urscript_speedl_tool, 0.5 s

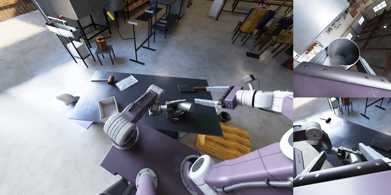R 306 433 300, -53 65 55, 74 3 67, 110. L 307 702 379, 98 -16 12, -20 -81 55, 81. Camera 1651, 0 84 55, 100 0 0

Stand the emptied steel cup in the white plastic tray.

speedl(in_tool([0.000, 0.000, 0.000, 0.00, 0.00, 0.00]), a=5) # right
rq_move(0) # right
speedl(in_tool([0.001, 0.002, -0.001, -0.02, -0.01, -0.02]), a=5) # left
rq_move(91) # left
